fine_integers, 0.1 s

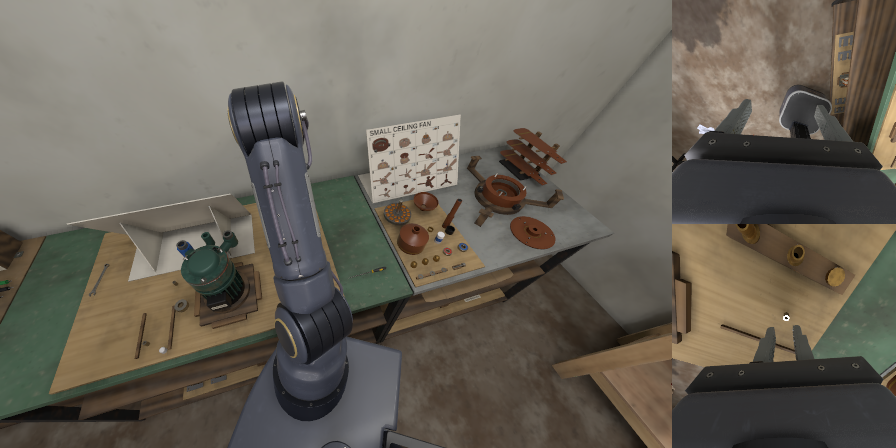R 201 -491 87, 0 0 -100, -52 -85 0, 25. L 436 399 325, 0 -1 -100, 26 -96 1, 92. Base. Head -76 52. Camera -10 -75 792, 14 -60 -78, -97 -24 0
20122,-49137,8684,-30217,8522,-50,2476,43576,39913,32453,31056,4156,-96,9210,0,0,0,-13334,9008

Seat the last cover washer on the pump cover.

19798,-49322,8351,-30362,8138,-69,2476,43589,39928,32442,31060,4158,-97,9210,-25,-4,-3,-13330,9008
